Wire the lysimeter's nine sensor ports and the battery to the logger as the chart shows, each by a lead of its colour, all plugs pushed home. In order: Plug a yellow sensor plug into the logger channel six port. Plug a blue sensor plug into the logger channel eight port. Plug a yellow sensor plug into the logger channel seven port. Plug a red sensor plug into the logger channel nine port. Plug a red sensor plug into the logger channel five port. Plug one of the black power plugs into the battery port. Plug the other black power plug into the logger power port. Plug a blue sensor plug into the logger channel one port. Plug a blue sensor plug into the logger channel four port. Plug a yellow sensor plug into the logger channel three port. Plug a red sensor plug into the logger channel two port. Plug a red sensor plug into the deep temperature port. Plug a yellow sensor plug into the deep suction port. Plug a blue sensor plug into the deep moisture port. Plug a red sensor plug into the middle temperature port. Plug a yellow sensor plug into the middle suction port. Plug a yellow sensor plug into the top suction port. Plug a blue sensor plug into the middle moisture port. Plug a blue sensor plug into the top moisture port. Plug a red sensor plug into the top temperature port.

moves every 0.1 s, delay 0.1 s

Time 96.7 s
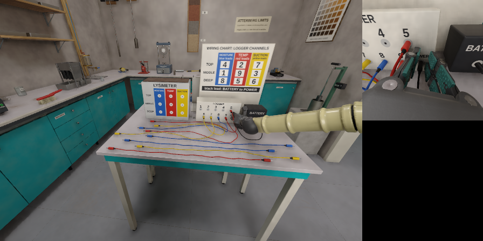C528 R592600454505526597594531487023e645530307

R496477463e511480473
R494480448e518483464
R494487439499506500503e512479466
R497489437496516498503
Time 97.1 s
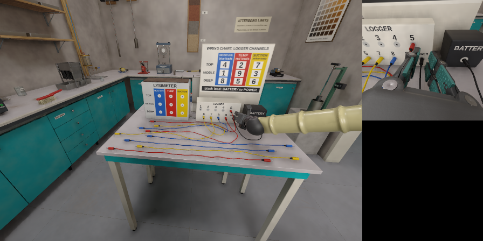C528 R591592439505525597594531487023e650524296

R507490440494525496504
R522492447492531495500
R538496459492534495505
R548498472491535494500e471475509
